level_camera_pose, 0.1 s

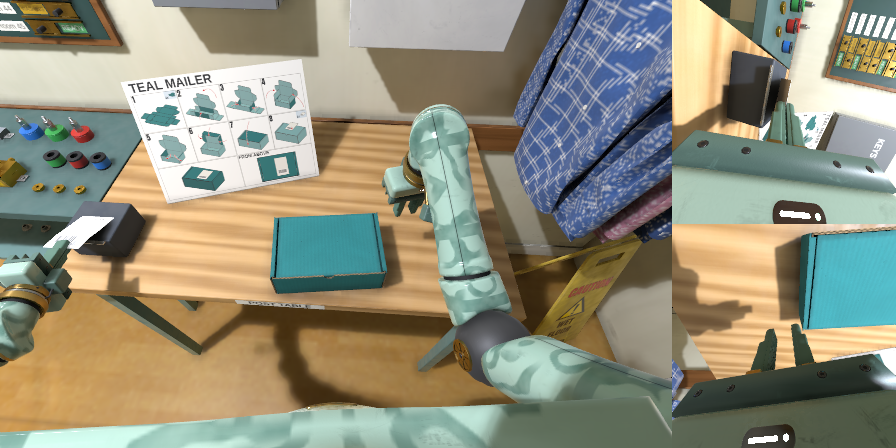R 140 491 387, -2 99 16, -97 1 -23, 22. L -557 542 326, -18 25 95, 2 -97 26, 0. Base. Camera 1455, 0 82 58, 100 0 0
R535623347498599516403501477022 L361636332482525595502403526000 B500500500

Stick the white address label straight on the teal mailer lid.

L361626329482525595502403526000
